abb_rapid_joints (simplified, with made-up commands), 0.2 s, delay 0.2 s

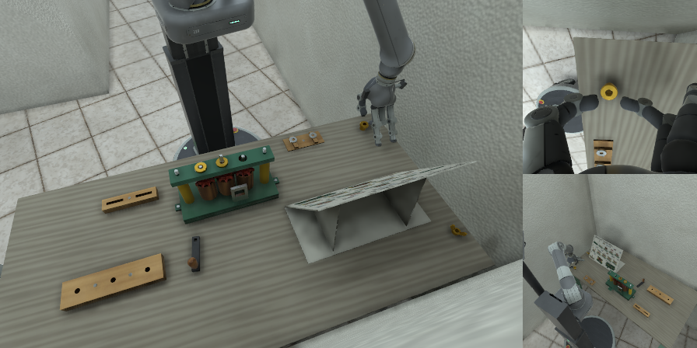R joints -59 69 -17 75 13 46 29, 487 477 51, -1 0 -100, 99 -16 -1, 34, tips 0 -30 158, 30 124 157, 0 27 160, -30 125 157. Torso joints 877. Base. Camera 976 -217 781, -50 25 -83, 45 89 0
MoveAbsJ [-58.7,68.7,-16.8,75.5,13.4,46.3,29.1], v10, fine, tool0;
g_MoveTo 33.5;
Set_thumb [0.0,-30.0,157.8];
Set_index [30.3,124.5,157.1];
Set_middle [0.0,26.8,159.6];
Set_ring [-30.3,124.6,157.0];
Set_torso [877.5];
Set_base [0.0,0.0,0.0];

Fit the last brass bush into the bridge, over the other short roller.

MoveAbsJ [-58.3,71.4,-16.3,73.8,14.1,44.9,29.6], v60, fine, tool0;
g_MoveTo 27.9;
Set_thumb [0.0,-25.0,157.8];
Set_index [30.3,124.4,157.2];
Set_middle [0.0,22.8,159.6];
Set_ring [-30.3,124.3,157.2];
Set_base [0.1,0.0,0.0];
